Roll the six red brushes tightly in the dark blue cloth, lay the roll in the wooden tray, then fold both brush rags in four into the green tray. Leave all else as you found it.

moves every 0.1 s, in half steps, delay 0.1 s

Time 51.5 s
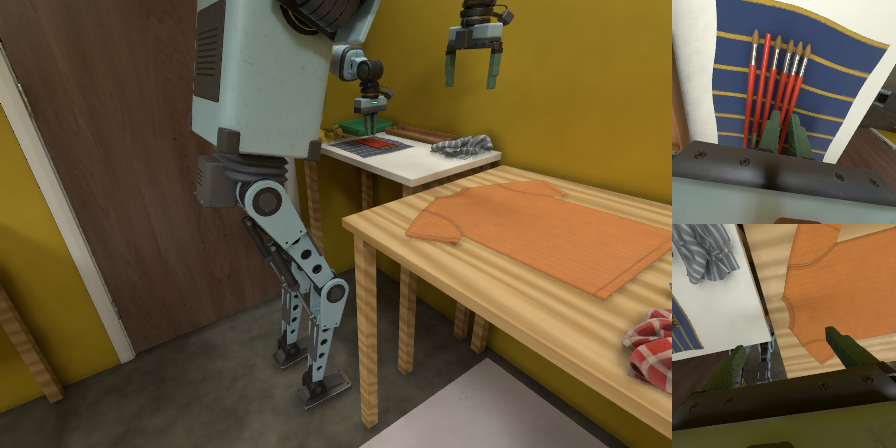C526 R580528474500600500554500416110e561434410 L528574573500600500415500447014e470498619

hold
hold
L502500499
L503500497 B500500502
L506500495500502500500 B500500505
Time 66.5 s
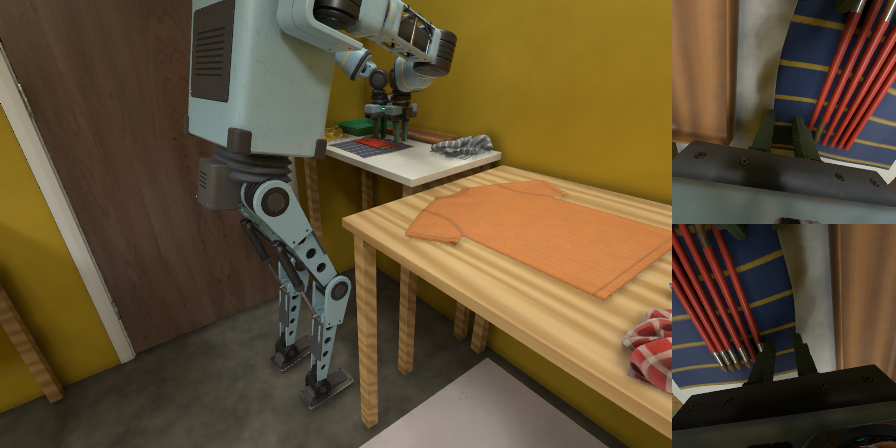C526 R555583571500600500585500553025e563508497 L539583599500600500415500447024e475486610

L500506500500500500503
L500506500500500500503
hold
L500506500500500500497
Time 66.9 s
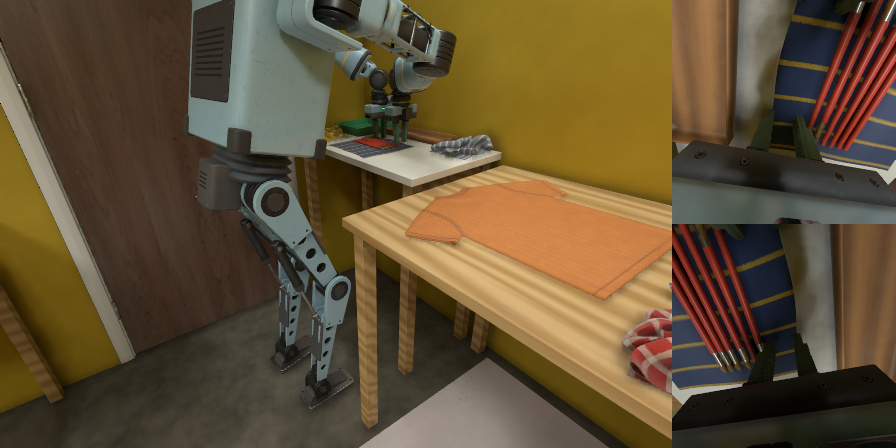C526 R555584571501600500585500553025e563508497 L539583599500600500415500447027e475486610

hold
hold
hold
R501502502
hold
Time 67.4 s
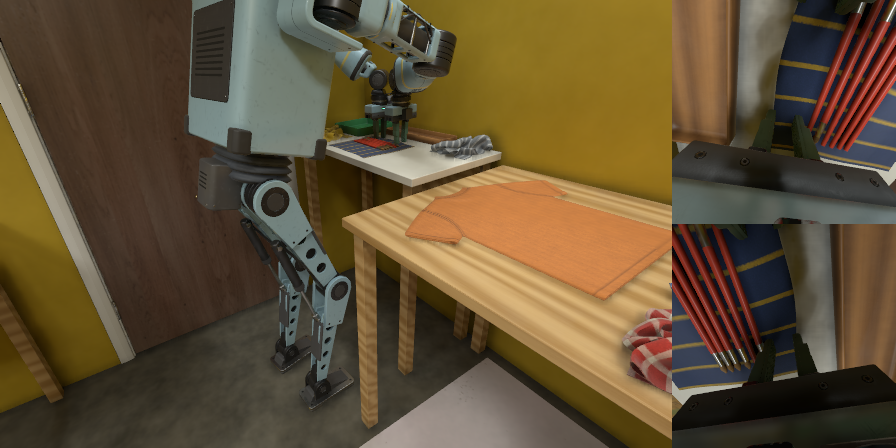C526 R555584571500600500585500553025e563508497 L539583599500600500415500447024e475486610

L498506501498500501503
hold
L498506501500500500497
hold
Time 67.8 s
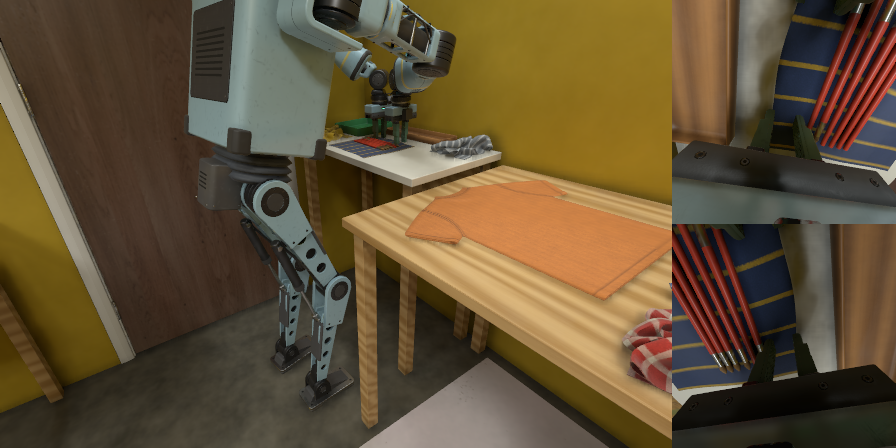C526 R555584571501600500585500553025e563508497 L539583599500600500415500447027e475486610

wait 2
R500502500
hold
R500502500
L498506501500500503503
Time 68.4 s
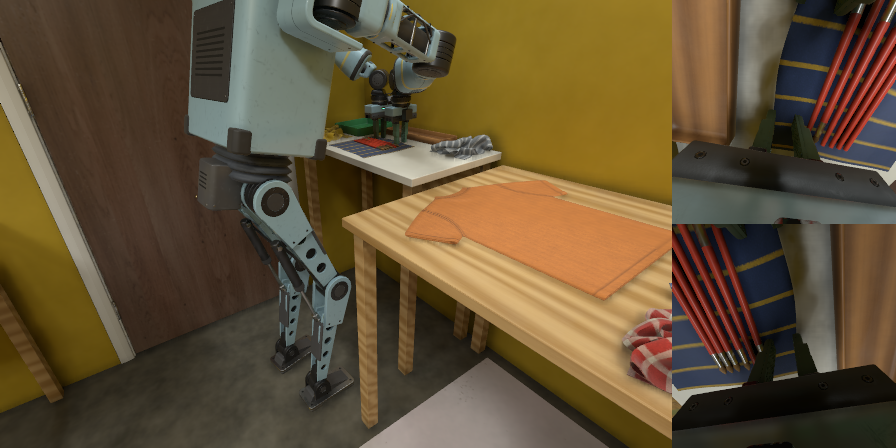C526 R555584571501600500585500553025e563509497 L539583599501600500415501447024e475486611

hold
L500506500500500500500
hold
hold
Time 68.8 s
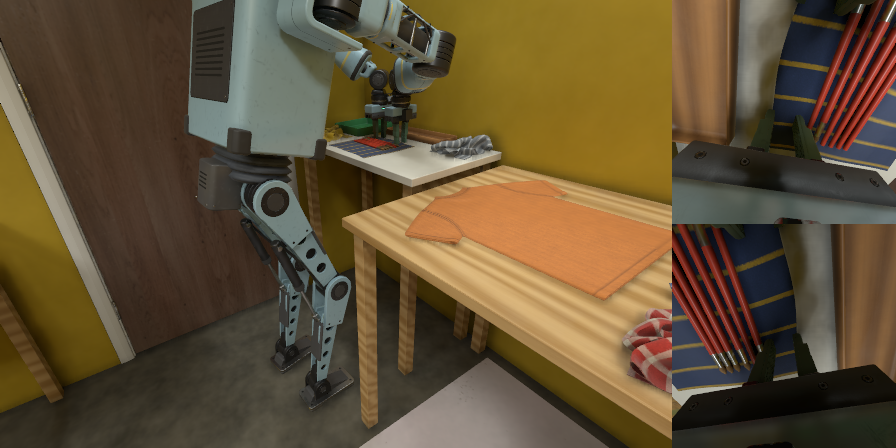C526 R555584571501600500585500553025e563509497 L539583599500600500415500447027e475486610

R501502502
R501504502
hold
hold
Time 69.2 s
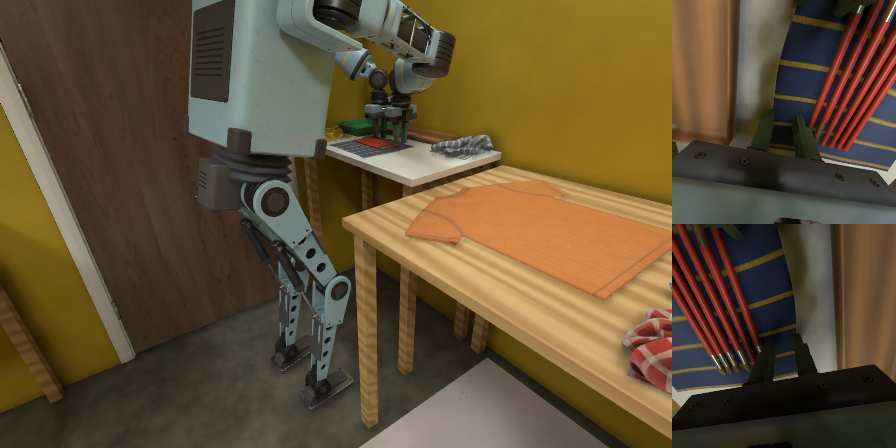C526 R555585571501600500585500553025e562509497 L539583599500600500415500447027e475486610

hold
R500502500
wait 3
R500504500
hold
hold
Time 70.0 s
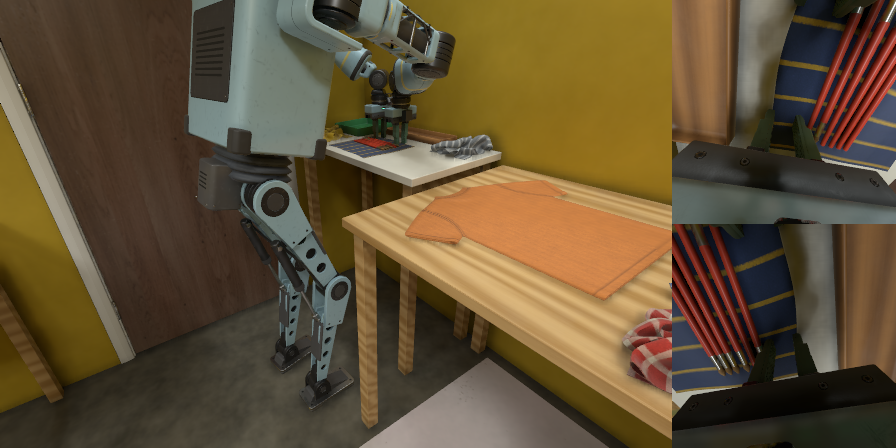C526 R555585571501600500585500553025e562509497 L539583599500600500415500447027e475486610

hold
R501504502501500502495 L500506500500502500494
hold
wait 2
R502504499498500501496 L497506500498500501495
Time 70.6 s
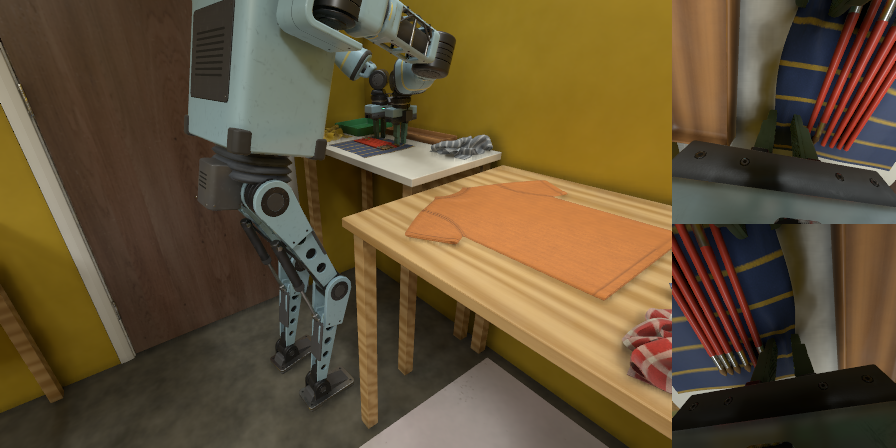C526 R555585571500600501585500553021e562509497 L539583599501600500415501448021e475486610

hold
hold
hold
R500504500500500500495 L498506501501500502496
